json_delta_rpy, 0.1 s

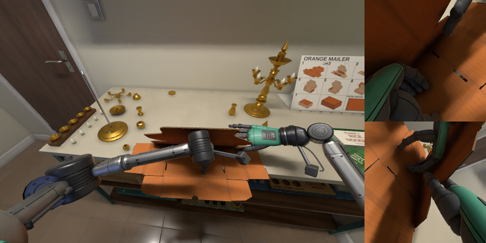R 499 -192 867, 41 24 -88, -3 97 25, 29, tips 56 104 74, 20 142 97, 5 153 102, -18 145 98, -40 123 85. L 415 -38 841, -11 1 -99, -98 17 11, 46, tips 15 -16 124, 21 -75 126, 4 -78 125, -12 -78 122, -27 -80 109. Base. Head 7 33. Camera 148 10 1287, 75 10 -66, 11 -99 -2

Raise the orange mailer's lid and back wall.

{"right": {"position": {"x": 8.0, "y": 0.8, "z": 1.3}, "rotation": {"roll": 1.0, "pitch": 1.7, "yaw": -0.2}, "grip": 0.31}, "left": {"grip": 0.56}}
